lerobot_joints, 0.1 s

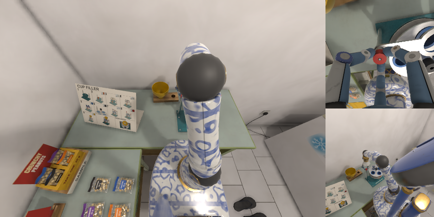R joints -40 22 -46 106 18 60 116, 484 26 224, 0 0 -100, -63 -78 0, 20, tips 0 -18 145, 17 6 145, -14 11 145. Torso joints 590. Base. Camera 12 153 758, 57 0 -82, 1 -100 0
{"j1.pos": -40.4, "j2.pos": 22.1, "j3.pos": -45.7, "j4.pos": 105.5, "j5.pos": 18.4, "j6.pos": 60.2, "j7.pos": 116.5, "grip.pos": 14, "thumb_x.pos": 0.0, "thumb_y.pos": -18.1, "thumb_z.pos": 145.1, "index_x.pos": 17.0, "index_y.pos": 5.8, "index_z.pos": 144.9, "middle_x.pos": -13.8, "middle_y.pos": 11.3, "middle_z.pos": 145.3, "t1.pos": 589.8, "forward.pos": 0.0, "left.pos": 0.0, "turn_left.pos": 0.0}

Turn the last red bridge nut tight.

{"j1.pos": -41.5, "j2.pos": 22.3, "j3.pos": -47.1, "j4.pos": 105.5, "j5.pos": 19.0, "j6.pos": 60.4, "j7.pos": 122.5, "grip.pos": 3, "thumb_x.pos": 1.0, "thumb_y.pos": 1.9, "thumb_z.pos": 134.0, "index_x.pos": -14.0, "index_y.pos": 2.9, "index_z.pos": 127.0, "middle_x.pos": 4.2, "middle_y.pos": -15.7, "middle_z.pos": 127.3, "t1.pos": 589.8, "forward.pos": 0.0, "left.pos": -0.1, "turn_left.pos": 0.0}
